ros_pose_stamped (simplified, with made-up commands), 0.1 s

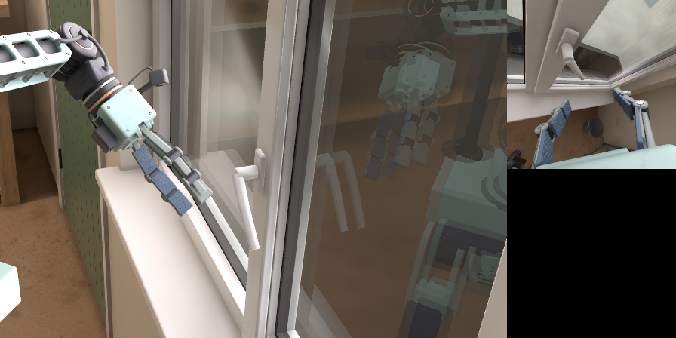R 397 212 1266, 77 -6 -63, 53 -49 69, 96. Camera 827 -662 1949, -30 79 -54, 92 39 6
pose: {position: {x: 0.3969, y: 0.2125, z: 1.2663}, orientation: {x: 0.788, y: 0.444, z: 0.353, w: 0.240}}
gripper: {position: 0.0957}

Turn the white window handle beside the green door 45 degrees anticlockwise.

finished: true
